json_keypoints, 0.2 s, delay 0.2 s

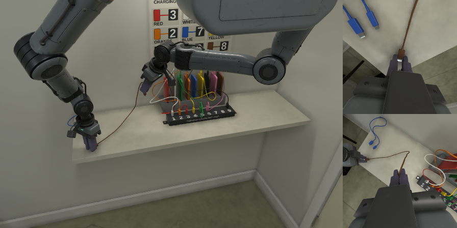R 405 178 992, 35 35 -87, 70 -71 0, 6. L 327 428 793, 0 0 -100, -72 -70 0, 15. Base. Camera -553 337 1514, 80 -23 -56, -27 -96 1
{"right": {"points": [362.9, 136.4, 1096.6, 396.0, 187.7, 992.4, 414.6, 169.0, 992.5]}, "left": {"points": [326.8, 428.0, 913.0, 313.9, 415.5, 793.1, 339.1, 439.9, 793.0]}, "base": [0.0, 0.0, 0.000]}

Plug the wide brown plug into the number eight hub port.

{"right": {"points": [362.6, 115.7, 1098.1, 400.4, 163.9, 994.4, 414.0, 149.2, 994.5]}, "left": {"points": [324.0, 412.8, 962.9, 323.7, 398.9, 843.3, 338.1, 412.8, 843.3]}}
